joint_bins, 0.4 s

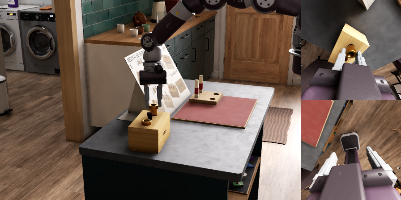R joints -23 10 23 118 0 30 23, 344 -66 1139, 0 0 -100, 0 -100 0, 94. L joints 48 67 9 58 -12 51 -60, 375 598 993, -16 6 -98, -34 -94 0, 34. Torso joints 886. Base. Camera -934 1178 1495, 87 -38 -32, -40 -92 -1

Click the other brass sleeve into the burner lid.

128 128 128 128 128 128 128 255 128 136 130 123 126 122 130 65 128 128 128 128
